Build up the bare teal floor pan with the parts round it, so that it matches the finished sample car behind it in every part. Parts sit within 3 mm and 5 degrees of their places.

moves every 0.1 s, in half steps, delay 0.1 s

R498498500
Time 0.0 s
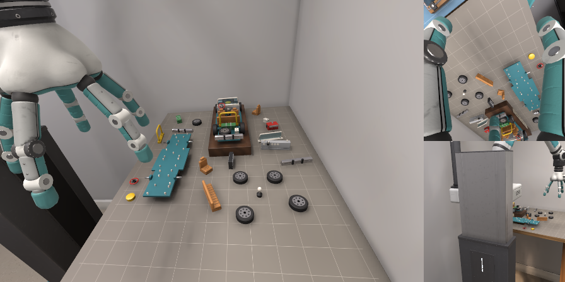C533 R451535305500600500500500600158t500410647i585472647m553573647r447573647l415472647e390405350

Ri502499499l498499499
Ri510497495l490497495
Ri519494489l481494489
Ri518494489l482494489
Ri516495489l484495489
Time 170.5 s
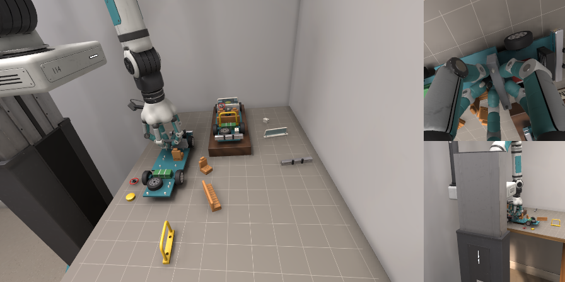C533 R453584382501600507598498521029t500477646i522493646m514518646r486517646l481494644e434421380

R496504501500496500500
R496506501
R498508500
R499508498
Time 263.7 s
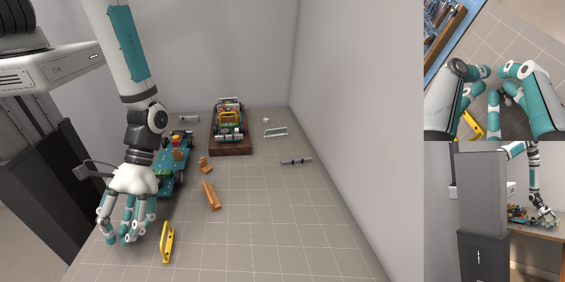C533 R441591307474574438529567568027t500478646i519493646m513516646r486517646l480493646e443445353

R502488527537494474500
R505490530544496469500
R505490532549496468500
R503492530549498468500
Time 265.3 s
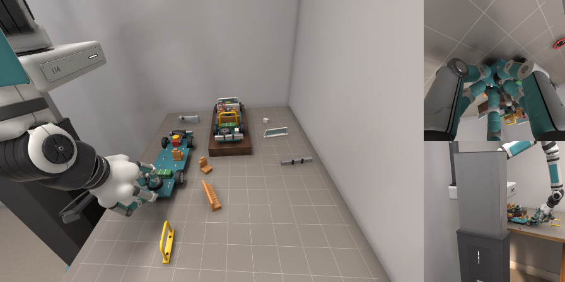C533 R447587333518583553520445581027t500478646i519494646m513516646r486517646l481493646e416437328

R504508517518486502500
R500518508
R499518504
R500512500500500498500
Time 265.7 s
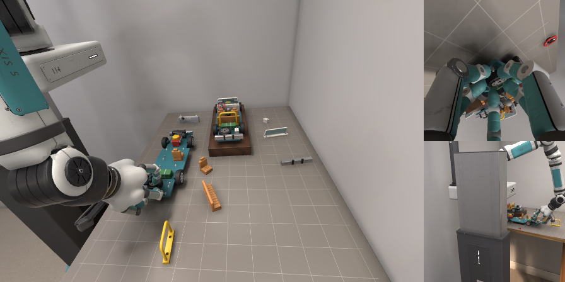C533 R447589336511577563514436575027t500478646i519494646m513516646r486517646l481493646e419445325

hold
R498502501
hold
hold
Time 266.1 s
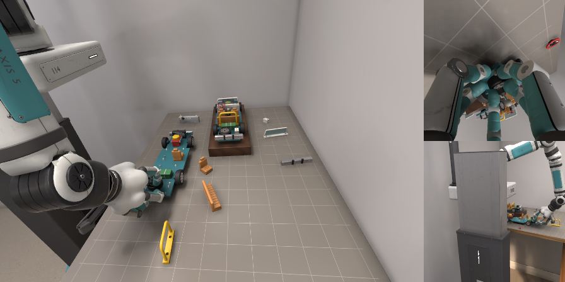C533 R448590336512576563514435575027t500478646i519494646m513517646r486518646l481494646e419447324

R500498502
hold
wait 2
Rm499500500
Ri501500500m499501500l499500500
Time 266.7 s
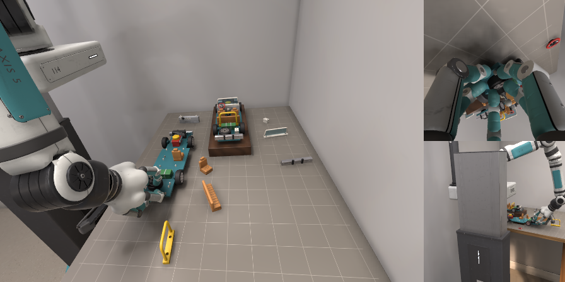C533 R448590336512577563514436575027t500478646i519494646m513517646r486518646l481493646e419447324

Rt500498501i503499501m500502501r500502500l497499501
Rt500495501i506498501m502505501r498504500l494499501
Rl494498501
Ri505498501m502504500r498503500
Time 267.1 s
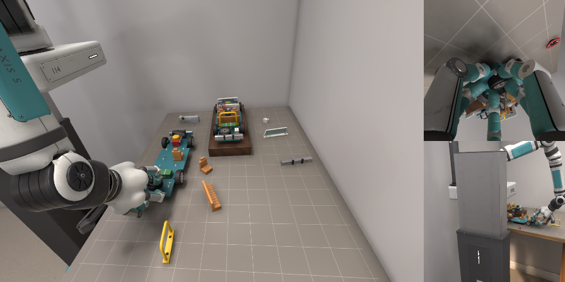C533 R448590336512577563514436575033t500475647i522493646m514519647r485520646l478493646e419447324

Ri504498501m501501500r499501500l496498501
Ri505498501m501501500r500501500l496498501
R498496501l496498501
R498492501i504498501
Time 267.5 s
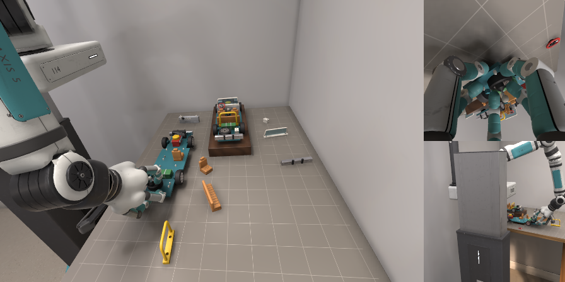C533 R448590336512577563514436575037t500473647i525492646m516522647r484522646l475493646e419447324

R498486501i500499500
R498478501i499500500l501500500
R500474502i498501500
R500470502500502500500
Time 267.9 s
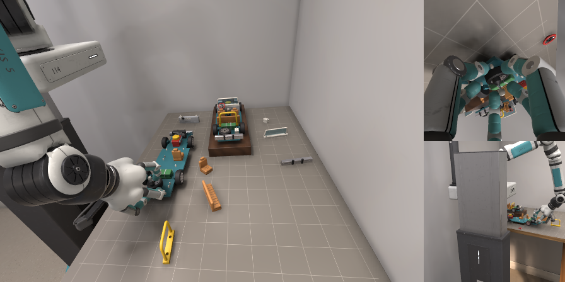C533 R448587336512577563514436575038t500473647i527491647m516522647r484522646l473491647e419444325

R497470503500506500500t500502500i498501500m499498500r501499500l502501500
R497478503496520499500t500505500i495501500m497496500r503496500l505502500
R497486505494536501500t500505500i494502500m497496500l505502500
R497490505491550504500t500505500i494502500m497495500r503496500l506502500
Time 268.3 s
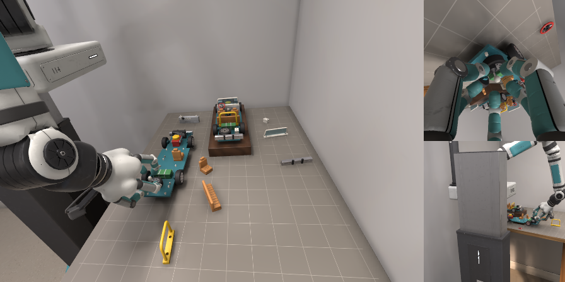C533 R448582336519578560522437575032t500476647i524492647m514520647r486520647l476492647e416438327

R497490505490560508500t500502499i498501499m499498499r501498499l503501499
R496492507491562510500t500502499i498501499m498498499r501498499l502501499
R496492507491562512500i498501499l502500499
R498492508493564513500m499499500l502500500
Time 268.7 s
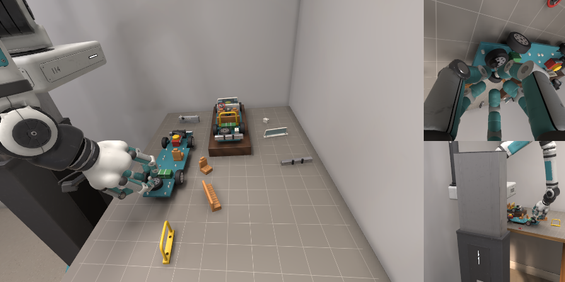C533 R448580337536583542556444561025t500480646i520494646m512517646r488517646l480494646e411431330

R498494508494564515500
R498494508496562516500i499500500
R500494508496562516500
R500494508496560518500
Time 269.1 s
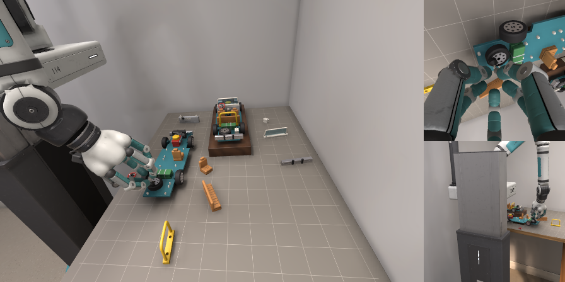C533 R448579338541589520584454529024t500480646i518494646m511516646r488517646l482494646e411424337

R501494506496558518500
R502494507495556519500
R502496507497554522500
R503496505497550522500
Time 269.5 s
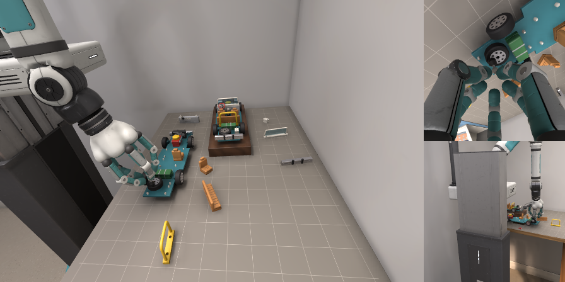C533 R448579339532595501594468491024t500481646i518494646m511516646r488517646l482494646e416419347

R501496504499546522500
R501496504502540519500
R501496502503534515500
R502498500503530513500
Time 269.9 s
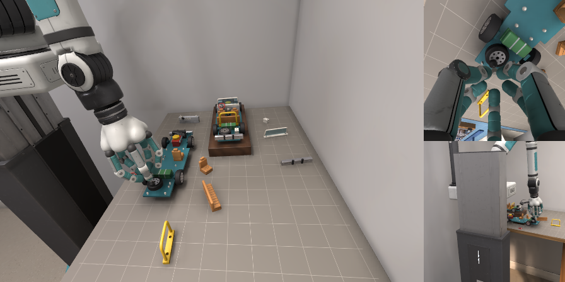C533 R448578339516598493590482460024t500481646i518494646m511516646r488517646l482494646e420417355

R502498500505528514500
R500498502509532514500
R500496502511534513500
R500500502510530509500
